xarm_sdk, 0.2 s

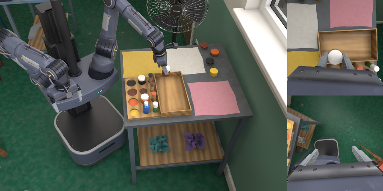R 396 -204 216, 0 0 -100, 0 -100 0, 110. L 443 361 144, 19 23 -95, 77 -63 0, 43. Base. Camera 1276 -413 1238, -52 39 -76, 60 80 -1
right.set_servo_cartesian([395.8, -204.0, 216.3, 180.0, 0.2, 0.0])
right.set_gripper_position(850)
left.set_servo_cartesian([443.2, 360.6, 144.4, 179.8, -17.4, 50.8])
left.set_gripper_position(330)
base.move(0.0, 0.0, 0.0)

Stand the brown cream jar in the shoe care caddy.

right.set_servo_cartesian([395.8, -204.0, 216.4, 180.0, 0.1, 0.0])
left.set_servo_cartesian([429.9, 312.6, 143.7, 179.9, -17.3, 53.3])
left.set_gripper_position(301)
